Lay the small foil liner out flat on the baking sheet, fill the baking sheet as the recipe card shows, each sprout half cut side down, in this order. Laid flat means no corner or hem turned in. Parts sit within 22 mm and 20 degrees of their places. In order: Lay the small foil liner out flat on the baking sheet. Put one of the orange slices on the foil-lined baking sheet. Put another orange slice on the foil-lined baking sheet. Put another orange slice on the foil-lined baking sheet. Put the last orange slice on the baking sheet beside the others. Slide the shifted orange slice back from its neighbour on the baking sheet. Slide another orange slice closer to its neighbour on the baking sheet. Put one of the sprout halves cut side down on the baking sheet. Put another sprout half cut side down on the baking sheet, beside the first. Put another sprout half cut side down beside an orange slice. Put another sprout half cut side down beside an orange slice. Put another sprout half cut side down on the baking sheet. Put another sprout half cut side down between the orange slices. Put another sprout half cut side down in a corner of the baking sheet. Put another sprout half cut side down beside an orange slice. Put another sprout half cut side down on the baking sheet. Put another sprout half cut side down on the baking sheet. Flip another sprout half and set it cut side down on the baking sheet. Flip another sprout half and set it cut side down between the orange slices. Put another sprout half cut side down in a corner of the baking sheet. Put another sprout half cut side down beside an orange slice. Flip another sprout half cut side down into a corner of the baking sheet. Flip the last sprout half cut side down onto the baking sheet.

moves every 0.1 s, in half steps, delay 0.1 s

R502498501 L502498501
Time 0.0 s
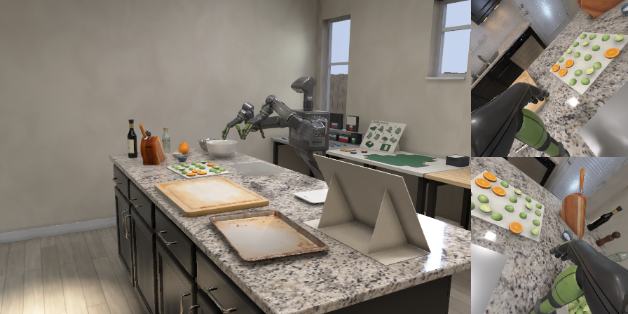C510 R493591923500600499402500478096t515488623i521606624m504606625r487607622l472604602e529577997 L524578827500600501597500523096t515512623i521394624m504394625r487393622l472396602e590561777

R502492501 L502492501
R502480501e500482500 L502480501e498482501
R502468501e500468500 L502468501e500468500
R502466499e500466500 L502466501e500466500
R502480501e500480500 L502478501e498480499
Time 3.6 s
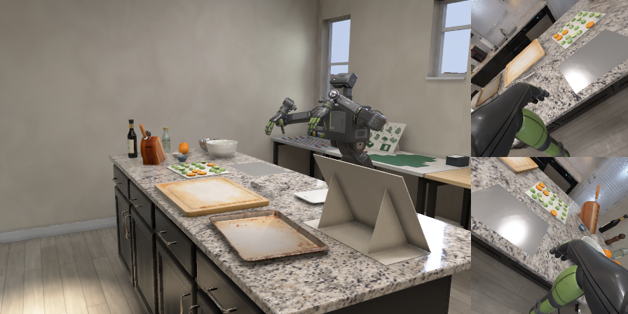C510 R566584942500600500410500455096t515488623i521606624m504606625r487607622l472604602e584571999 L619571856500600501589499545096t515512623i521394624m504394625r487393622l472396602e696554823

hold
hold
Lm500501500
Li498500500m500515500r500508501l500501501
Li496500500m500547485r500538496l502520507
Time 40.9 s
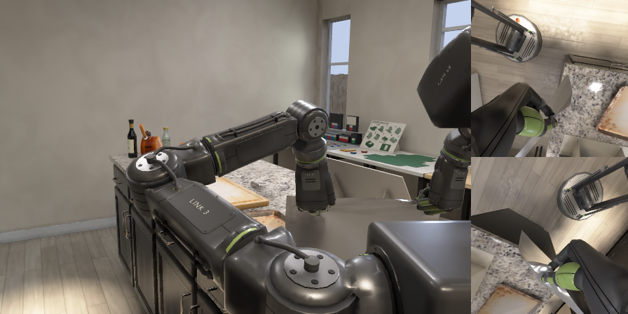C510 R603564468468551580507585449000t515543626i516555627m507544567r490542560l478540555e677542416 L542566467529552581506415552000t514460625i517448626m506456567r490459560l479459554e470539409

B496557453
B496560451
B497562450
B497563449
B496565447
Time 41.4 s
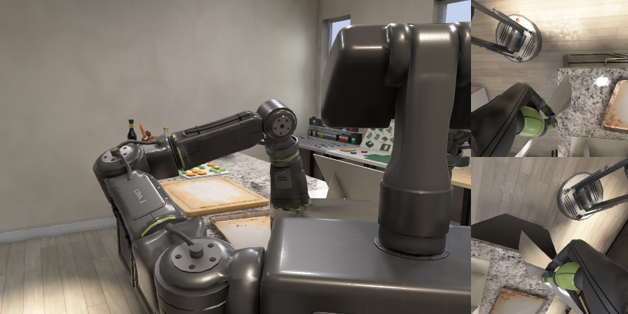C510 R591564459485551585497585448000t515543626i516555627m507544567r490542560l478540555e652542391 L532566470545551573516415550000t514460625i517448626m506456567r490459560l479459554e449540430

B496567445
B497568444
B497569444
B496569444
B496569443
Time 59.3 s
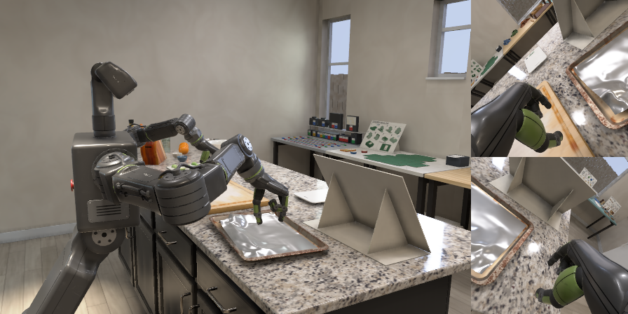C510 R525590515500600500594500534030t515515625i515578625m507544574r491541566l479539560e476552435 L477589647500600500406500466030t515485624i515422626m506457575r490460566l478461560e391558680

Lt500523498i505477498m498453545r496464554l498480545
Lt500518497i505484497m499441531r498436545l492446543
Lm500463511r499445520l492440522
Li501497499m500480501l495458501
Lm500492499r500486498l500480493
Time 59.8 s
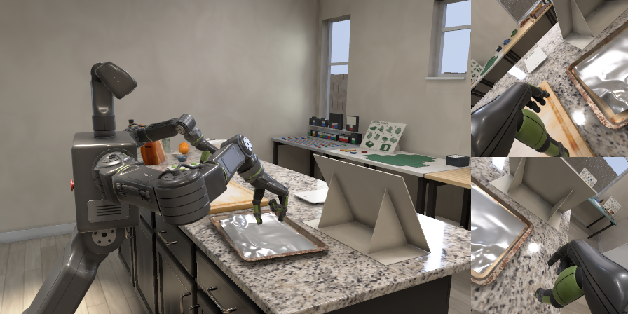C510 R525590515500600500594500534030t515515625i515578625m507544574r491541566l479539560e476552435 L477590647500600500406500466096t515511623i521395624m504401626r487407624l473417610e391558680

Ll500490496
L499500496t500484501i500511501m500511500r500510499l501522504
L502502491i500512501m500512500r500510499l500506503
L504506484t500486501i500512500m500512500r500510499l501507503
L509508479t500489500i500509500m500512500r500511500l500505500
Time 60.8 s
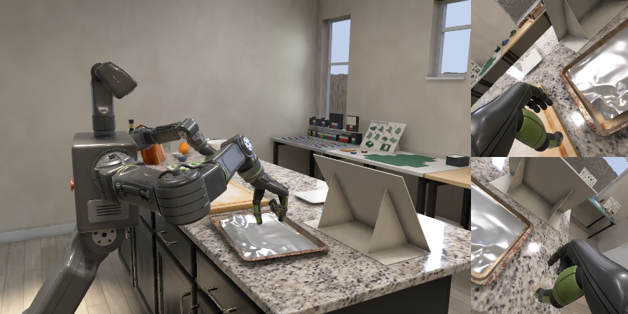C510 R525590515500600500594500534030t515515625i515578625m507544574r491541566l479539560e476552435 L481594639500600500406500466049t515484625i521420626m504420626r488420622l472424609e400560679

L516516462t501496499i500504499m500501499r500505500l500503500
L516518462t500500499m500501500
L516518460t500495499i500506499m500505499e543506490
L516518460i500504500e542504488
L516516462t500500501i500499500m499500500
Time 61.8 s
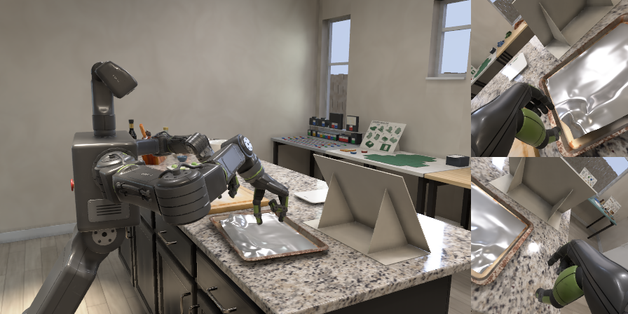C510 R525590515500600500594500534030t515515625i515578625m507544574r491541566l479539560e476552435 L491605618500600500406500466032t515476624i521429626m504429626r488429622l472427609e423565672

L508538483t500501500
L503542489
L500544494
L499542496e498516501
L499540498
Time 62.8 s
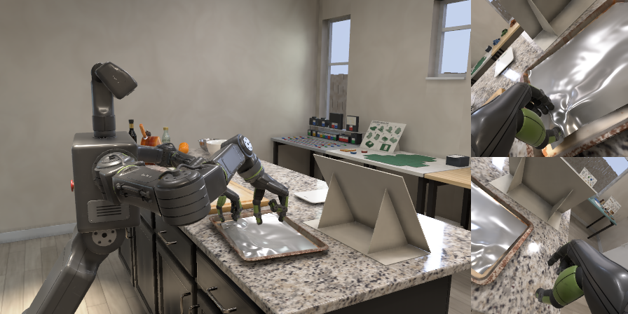C510 R525590515500600500594500534030t515515625i515578625m507544574r491541566l479539560e476552435 L494626614500600500406500467032t515477624i521429625m504430625r488429622l472427609e426576669

L498510501
L498506501
hold
hold
hold
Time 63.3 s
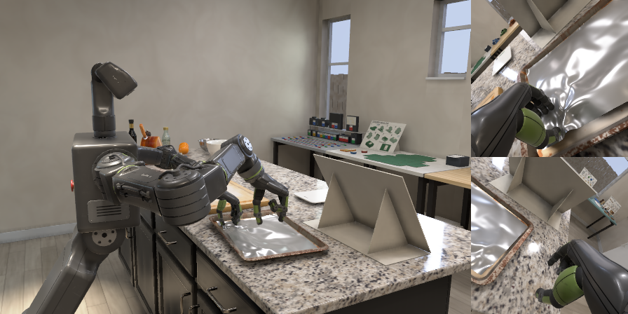C510 R525590515500600500594500534030t515515625i515578625m507544574r491541566l479539560e476552435 L494629614500600500406500467032t515477624i521429625m504430625r488429622l472427609e425577669

hold
hold
L497498503
hold
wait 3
L498504501
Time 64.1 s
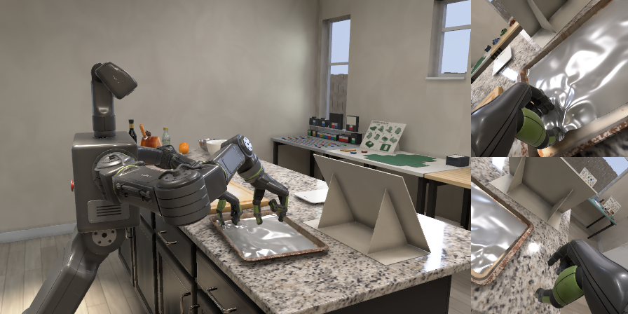C510 R525590515500600500594500534030t515515625i515578625m507544574r491541566l479539560e476552435 L493629614500600500406500467032t515477624i521429625m504430625r488429622l472427609e425577669

L498508501
L498512501
L498516501
L496518501
Lm500499500
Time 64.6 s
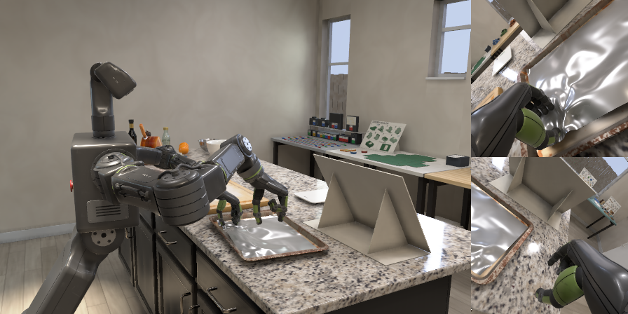C510 R525589515500600500594500534030t515515625i515578625m507544574r491541566l479539560e476552435 L494629614500600500406500467033t514478624i521430625m504430625r488429622l472427609e425577669

hold
Lt502497500m500501500r500506500l500506500
Lt502495500i500501500
hold
hold
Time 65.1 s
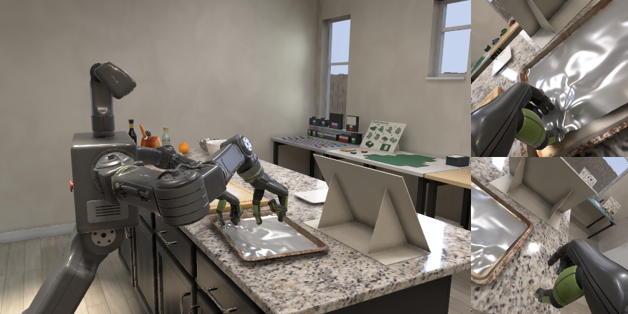C510 R525590515500600500594500534030t515515625i515578625m507544574r491541566l479539560e476552435 L494629614500600500406500467032t514477624i521430625m504431625r488434622l472432609e425577669

Li500501500m500501500
L497512503
L497496503t501500500i500498500m500497500r500495500l500496500
L497470503t501506500i500494500m500493500r500490500l500490500
L497438503t500509500i500492500m500491500r500489500l500488500e502470508
L493420506r500491500l500491500e504456507
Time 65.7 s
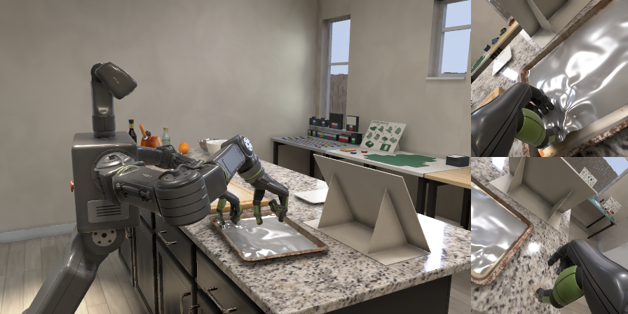C510 R525590515500600500594500534030t515515625i515578625m507544574r491541566l479539560e476552435 L494627614499600500406499467033t515476624i521429625m504429625r488430622l472429609e425576669

L491418511e495458512
L490426517e491462511
L491446519
L492464517
L494482510
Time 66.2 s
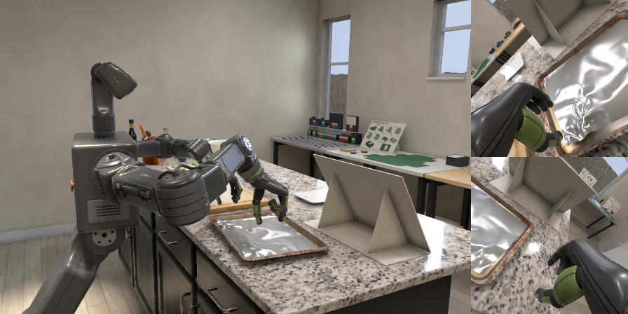C510 R525589515500600500594500534030t515515625i515578625m507544574r491541566l479539560e476552435 L492608617500600500406500466046t515484624i521423625m504422625r488422622l472420609e424566672

hold
hold
hold
L499512482t500488500i500510500m500510500r500511500l500510500
L502528464t500487500i500511500m500512500r500512500l500512500
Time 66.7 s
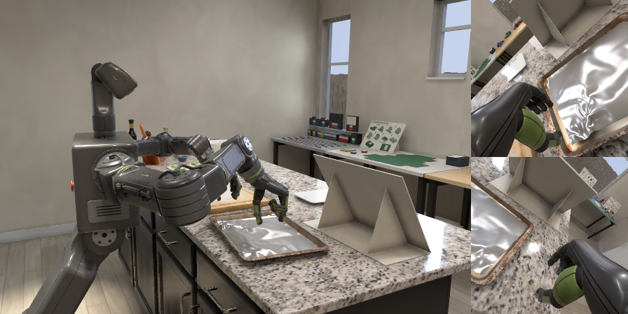C510 R525590515500600500594500534030t515515625i515578625m507544574r491541566l479539560e476552435 L492606618500600500406500466046t515484624i521423625m504422625r488422622l472420609e423565672

L505552451i500511500m500512500r500512500l501511500
L504570449t501498500i500501500m500500499r500504500l501504500
L502576464t501496499i500501500m500500499r500502500l500502500
L499574484t500501500m500501500r500501500l500501500e505538488
L497558497t500497499i500503499e498524494
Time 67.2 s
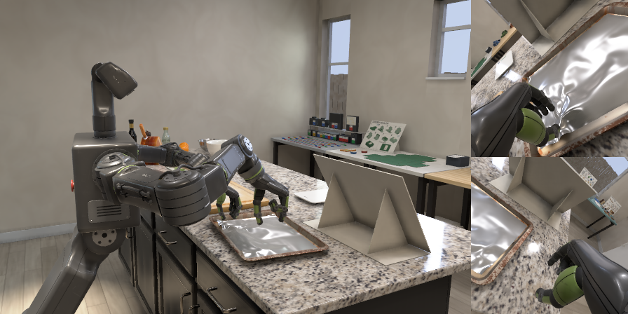C510 R525590515500600500594500534030t515515625i515578625m507544574r491541566l479539560e476552435 L493623607499600500406499467024t515471624i521433625m504432624r488434622l472432609e431575666

L496538501i500502500
L498516501t500500501i500502500
L496502501t500499500i500499500r500503500l500503500
L496484501t500497500i500499500
L497460503i500501500m500501500r500504500l500504500
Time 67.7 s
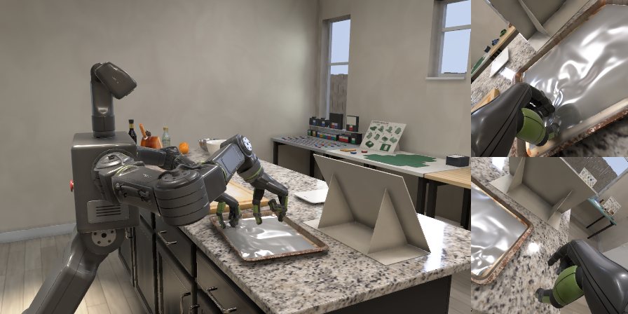C510 R525589515500600500594500534030t515515625i515578625m507544574r491541566l479539560e476552435 L493629607500600500406500467019t515469624i521435625m504435625r488436622l472434609e431578665

L495430512i500501500
L486414525t500498500
L478416546t500503501i500500501r500496500l500496500e463450531
L472428562i500500501e441456540
L468440576e422464541
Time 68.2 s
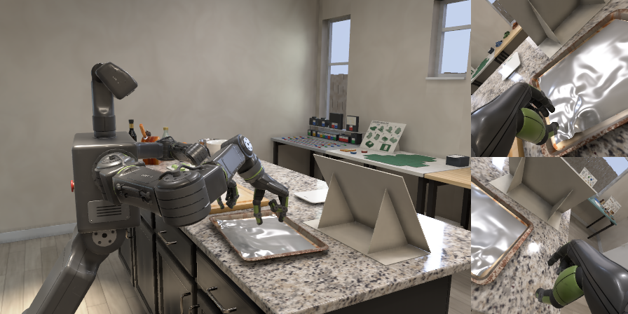C510 R525590515500600500594500534030t515515625i515578625m507544574r491541566l479539560e476552435 L490610614500600500406500466018t515468624i521435625m504436625r488438622l472435609e427569670

L465448583e413468537
L469454575e419472529
L482474540
L494492510
hold
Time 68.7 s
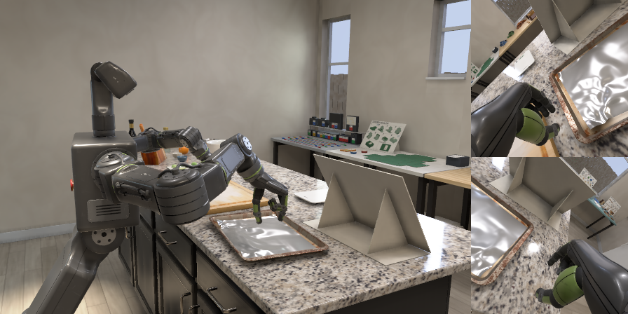C510 R525589515500600500594500534030t515515625i515578625m507544574r491541566l479539560e476552435 L484600630500600500406500467020t515470624i521435626m504436625r488435622l472433609e408561677

hold
hold
hold
B499504496
B496514484
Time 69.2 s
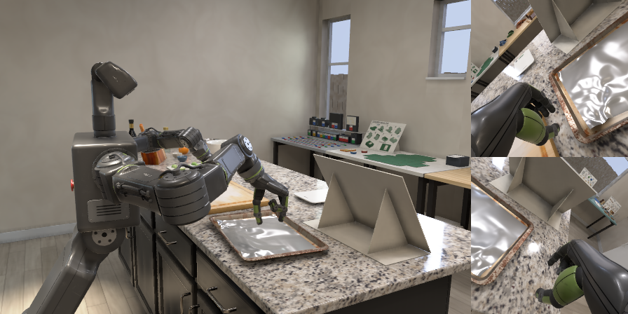C510 R525590515500600500594500534030t515515625i515578625m507544574r491541566l479539560e476552435 L484600630500600500406500466020t515470624i521435626m504436625r488435622l472433609e408562677

B493528467
B490541453
B489550444
B488553441
B488551443
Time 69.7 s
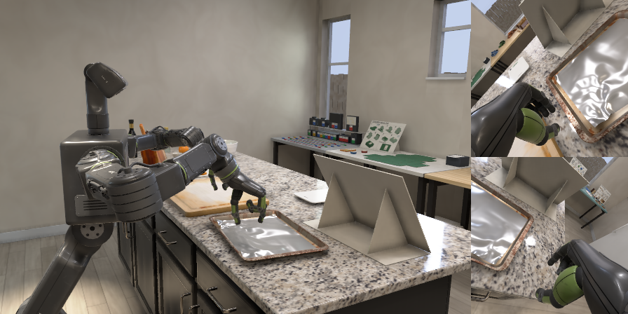C510 R508589514501600500598499519030t515515625i515578625m507544574r491541566l479539560e453552440 L485600633500600500402500481020t515470624i521435626m504436625r488435622l472433609e415562690

B490542452
B494529466
B497515482
B496508489
B491514481
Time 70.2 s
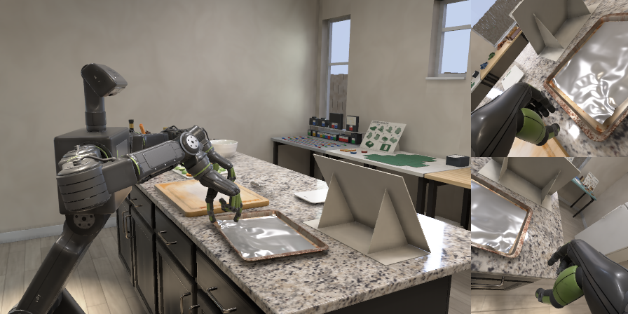C510 R494589515500600500600500506030t515515625i515578625m507544574r491541566l479539560e424552450 L487600636500600500400500494020t515470624i521435626m504436625r488435622l472433609e429562702

B484528464
B477540449
B474548441
B473550439
B476544445
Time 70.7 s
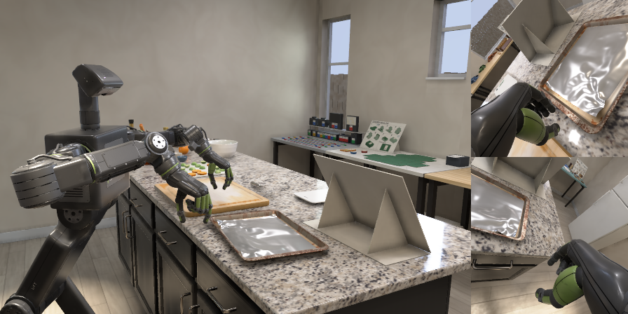C510 R470589515501600500599499489030t515515625i515578625m507544574r491541566l479539560e396552461 L483600636500600500401500511020t515470624i521435626m504436625r488435622l472433609e435561711

B481535455
B488522471
B495508488
hold
hold
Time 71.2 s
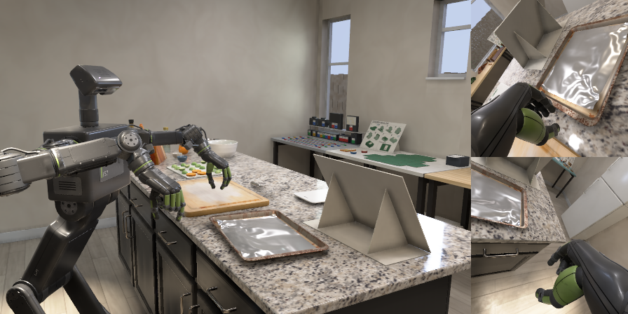C510 R455589518501600500597499478030t515515625i515578625m507544574r491541566l479539560e369552476 L482600636500600500403500523020t515470624i521435626m504436625r488435622l472433609e445562717

hold
hold
hold
hold
hold
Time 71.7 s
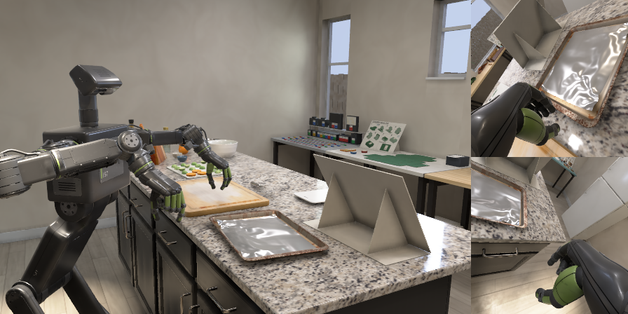C510 R455589518500600500598500478030t515515625i515578625m507544574r491541566l479539560e370552476 L482600636500600500403500523020t515470624i521435626m504436625r488435622l472433609e444562717

hold
hold
hold
Lt500506501i500493501m500504497r500502499
Lt500517502i498483502m501516484r501513491l501505498
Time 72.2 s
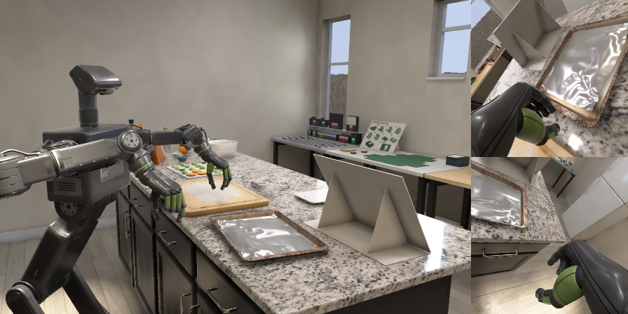C510 R455590517500600500598500478030t515515625i515578625m507544574r491541566l479539560e370552476 L483600636500600500403500523020t515470624i521435626m504436625r488435622l472433609e445562717

Lt500532501i496469501m502522465r502523474l506523485
Lt500534498i495469498m502515458r502523455l507527469
Lt500525497m501506469r502512456l505521460
Lt500514497i498488497r501501472l501507466
Lm500500495r500499491l500501483
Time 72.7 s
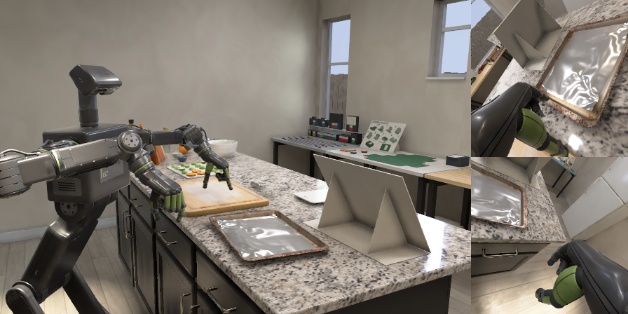C510 R455590517500600500598500478030t515515625i515578625m507544574r491541566l479539560e370552476 L483600636500600500403500523064t515508624i516401626m506457579r490461573l479462574e445562717

Lm500499496r500500498
Lt500499500i499500500r500500498l500499496
L511492509500498500500t500487501i499518501
L533482520500496500500t500484501i500518502
L561468532500492500500t500485501r500500499
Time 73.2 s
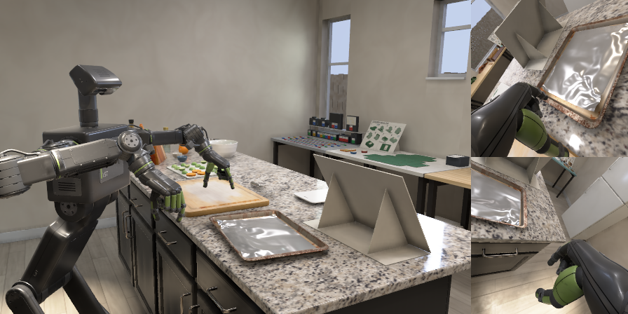C510 R455590517500600500598500478030t515515625i515578625m507544574r491541566l479539560e370552476 L486599638500600500402500521053t515501624i515409626m506456574r490460567l478461560e444561717

L586454546500488500500t500495500i500501500m500500499r500500499
L596446560498484499500t500493500i500505500m500500497r500500497l501500498
L596444573498482499500t500498500i500501500m501500500r499500500l501500500
L580444590500482500500m500500501r500500501
L559446604502482499500t500501500i500498500e480478518
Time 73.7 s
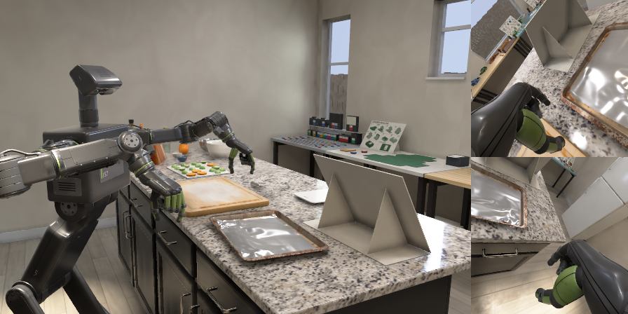C510 R455590517500600500598500478030t515515625i515578625m507544574r491541566l479539560e370552476 L508587653499600500400499508042t515493624i515414626m507456573r490460565l479461559e444558718

L531450616499480498500
L502458624499478498500
L475466626499478498500
L456472625502476499500
L442478616502476499500
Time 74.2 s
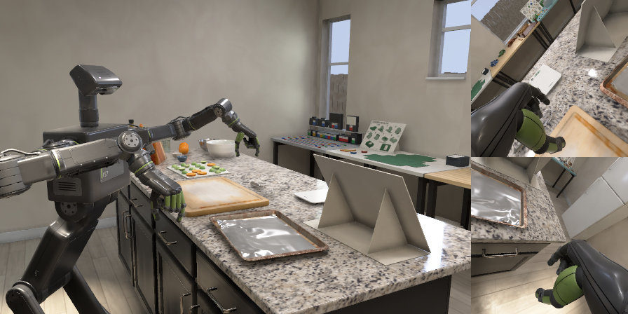C510 R455590518500600500598500478030t515515625i515578625m507544574r491541566l479539560e370552476 L511576685500600499401500489044t515494624i515413626m506456574r490460566l479461559e433555727

L430482613500476500500
L423486609500476500500
L419488608501474502500
L416490607501474502500
L417490605500474500500e408508522
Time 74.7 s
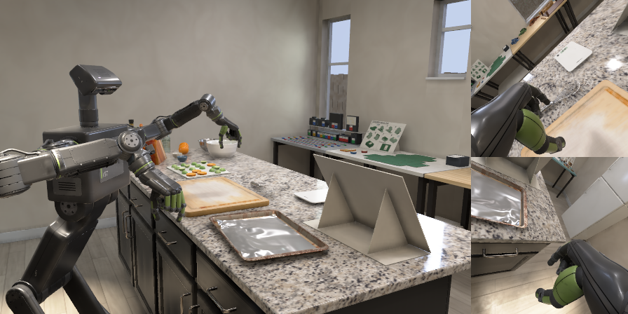C510 R455589518500600500598500478030t515515625i515578625m507544574r491541566l479539560e370552476 L489572719500600500407500463044t515494624i515413626m506456574r490460566l479461559e403555740

L417490605500474500500e412512513
L416490607500474500500e415512508
L418488607501474502500e423510501
L417488605501474502500e433510498
L417490605500474500500
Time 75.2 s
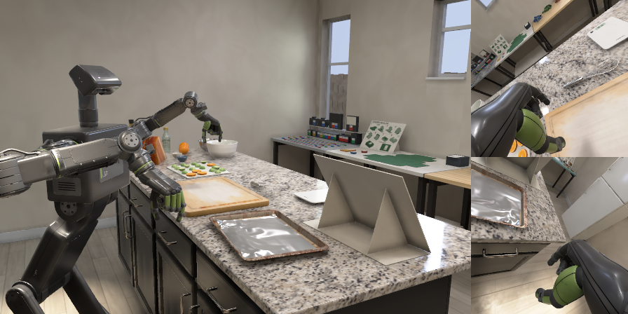C510 R455589518500600500598500478030t515515625i515578625m507544574r491541566l479539560e370552476 L469569745500600499417500444044t515494624i515413626m506456574r490460566l479461559e385558741

L418490607500474500500
L420488606502476499500
L420490606502476501500
L420492606501476502500e469506492
L422496605500476500500
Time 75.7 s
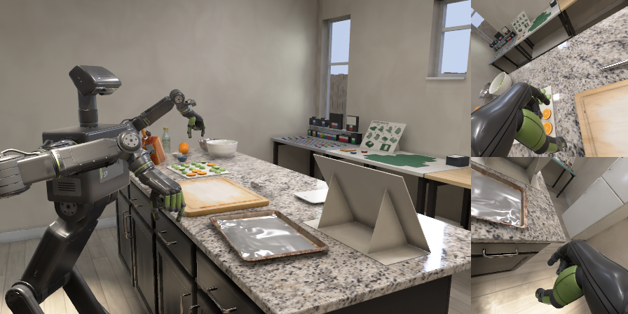C510 R455589518500600500598500478030t515515625i515578625m507544574r491541566l479539560e370552476 L447567774500600500433500426044t515494624i515413626m506456574r490460566l479461559e369559739

L424504607502476499500
L427512608502476499500
L435530608500478500500
L448550602500478500500
L476578584502480501500
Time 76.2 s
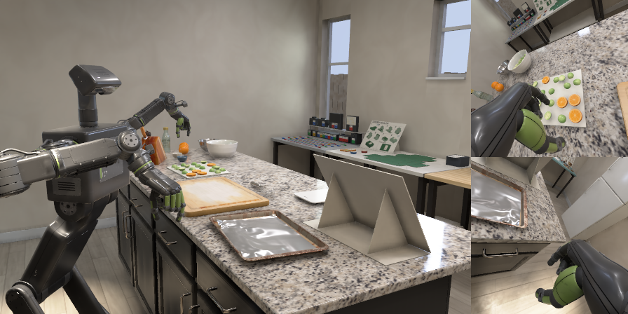C510 R455589518500600500598500478030t515515625i515578625m507544574r491541566l479539560e370552476 L427572804500600499450499413044t515494624i515413626m506456574r490460566l479461559e365559738

L506604557502480501500
L533616528502482501500
L550620507502482499500
L555614495502486499500e521536500
L552600492502490499500
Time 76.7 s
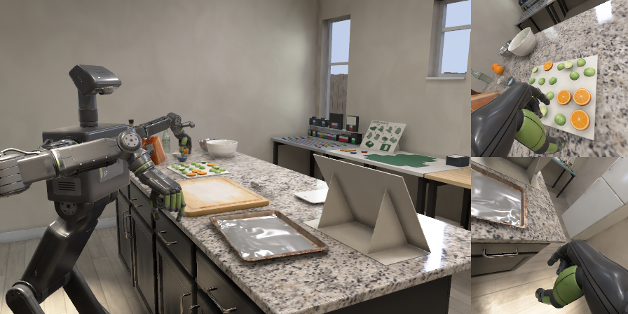C510 R455589518500600500598500478030t515515625i515578625m507544574r491541566l479539560e370552476 L431602815500600499466499406044t515494624i515413626m506456574r490460566l479461559e369565739

L538580493502494499500
L522556496
L509532495
hold
hold
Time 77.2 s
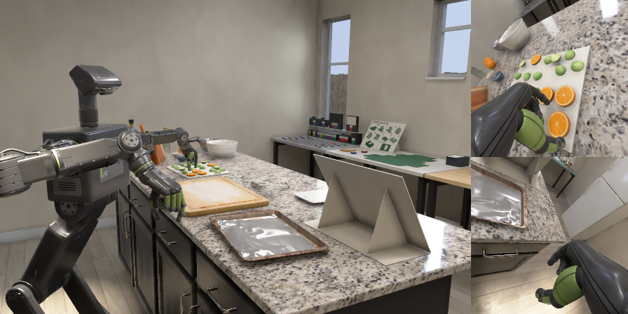C510 R455589518500600500598500478030t515515625i515578625m507544574r491541566l479539560e370552476 L438619814500600500469500405044t515494624i515413626m506456574r490460566l479461559e373570739

L499496498
hold
hold
L501496496
L501496496
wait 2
